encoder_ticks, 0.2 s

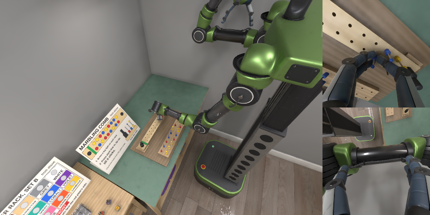R joints 0 78 130 0 112 0, 260 -220 1526, 0 0 -100, 100 0 0, 126, tips 0 -75 146, 12 74 147, -12 74 147. L joints 0 15 74 34 -68 119, 601 165 850, -1 0 -100, 59 -81 -1, 1, tips 0 9 146, 12 -9 147, -12 -9 146. Torso joints 726. Base. Camera 77 759 1898, 42 -50 -76, -83 -55 -9
2044,2941,3526,2046,3319,2051,126,0,-75,146,12,74,147,-12,74,147,2049,2223,2890,2437,1279,3397,1,0,9,146,12,-9,147,-12,-9,146,726,0,0,2048

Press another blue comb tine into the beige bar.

2043,2940,3525,2045,3320,2051,126,0,-75,146,12,74,147,-12,74,147,2048,2225,2876,2440,1289,3391,0,0,4,144,12,-5,146,-12,-6,145,726,0,0,2048
